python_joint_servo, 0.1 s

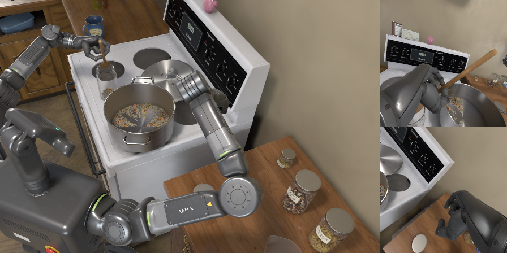R joints 148 60 -111 108 -91 96 -114, 426 -327 340, 0 0 -100, 91 -42 0, 17, tips 17 24 107, 17 70 108, 6 44 74, -10 40 66, -22 39 60. L joints 87 37 -62 51 137 -68 -9, 617 167 283, -24 -82 -52, -85 44 -28, 0, tips 19 -35 106, 20 -55 107, 6 -45 63, -10 -43 56, -22 -42 50. Torso joints 313. Camera -290 -473 1112, 63 18 -76, 34 -94 6
right.servo_j([2.583, 1.044, -1.934, 1.877, -1.582, 1.673, -1.998])
right.gripper.move(0.017)
right.move_thumb(0.017, 0.024, 0.107)
right.move_index(0.017, 0.070, 0.108)
right.move_middle(0.006, 0.044, 0.074)
right.move_ring(-0.010, 0.040, 0.066)
right.move_little(-0.022, 0.039, 0.060)
left.servo_j([1.515, 0.649, -1.082, 0.883, 2.389, -1.185, -0.159])
left.gripper.move(0.000)
left.move_thumb(0.019, -0.035, 0.106)
left.move_index(0.020, -0.055, 0.107)
left.move_middle(0.006, -0.045, 0.063)
left.move_ring(-0.010, -0.043, 0.056)
left.move_little(-0.022, -0.042, 0.050)
torso.move(0.313)

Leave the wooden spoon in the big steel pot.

right.servo_j([2.584, 1.045, -1.933, 1.878, -1.581, 1.674, -1.998])
right.move_little(-0.021, 0.039, 0.060)
left.servo_j([1.568, 0.664, -1.119, 0.999, 2.342, -1.174, -0.121])
left.move_thumb(0.019, -0.042, 0.103)
left.move_index(0.021, -0.047, 0.102)
left.move_ring(-0.011, -0.042, 0.056)
